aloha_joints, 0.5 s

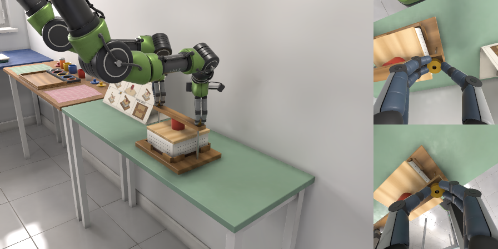R joints -5 22 67 32 -67 120, 632 -123 181, -2 -3 -100, -53 -85 4, 17, tips 0 -17 144, 12 14 145, -12 20 146. L joints -17 27 60 -38 -85 -90, 623 123 181, -1 -4 -100, 33 94 -4, 18, tips 0 18 145, 12 -17 146, -12 -19 147. Torso joints 824. Base. Camera -99 -971 631, 57 72 -39, 79 -62 1
[-0.290, 0.464, 1.046, -0.658, -1.491, -1.568, 0.15, 0.000, 0.018, 0.145, 0.012, -0.017, 0.146, -0.012, -0.019, 0.147, -0.086, 0.384, 1.171, 0.560, -1.175, 2.095, 0.14, 0.000, -0.017, 0.144, 0.012, 0.014, 0.145, -0.012, 0.020, 0.146, 0.824, 0.000, 0.000, 0.000]

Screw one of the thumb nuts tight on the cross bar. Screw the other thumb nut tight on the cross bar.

[-0.290, 0.463, 1.051, -0.659, -1.487, -1.577, 0.18, 0.000, 0.020, 0.145, 0.012, -0.020, 0.146, -0.012, -0.022, 0.147, -0.088, 0.378, 1.185, 0.549, -1.168, 2.121, 0.17, 0.000, -0.020, 0.144, 0.012, 0.017, 0.145, -0.012, 0.023, 0.146, 0.824, 0.000, 0.000, 0.000]
